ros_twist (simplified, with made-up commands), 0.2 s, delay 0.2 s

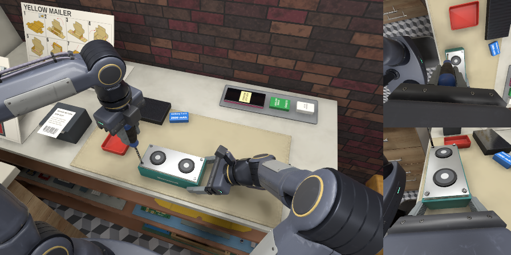R 410 -35 826, -4 81 -58, 100 5 0, 90. L 366 123 1020, 0 0 -100, 98 -21 0, 29. Base. Camera 69 -184 1542, 56 25 -79, 37 -93 -4

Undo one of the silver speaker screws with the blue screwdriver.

right_twist: {linear: {x: 0.000, y: 0.000, z: 0.000}, angular: {x: 0.00, y: 0.00, z: 0.00}}
right_gripper: {position: 0.080}
left_twist: {linear: {x: 0.003, y: -0.003, z: 0.000}, angular: {x: 0.00, y: -0.01, z: 1.97}}
left_gripper: {position: 0.000}
cmd_vel: {linear: {x: 0.000, y: 0.000}, angular: {z: 0.00}}
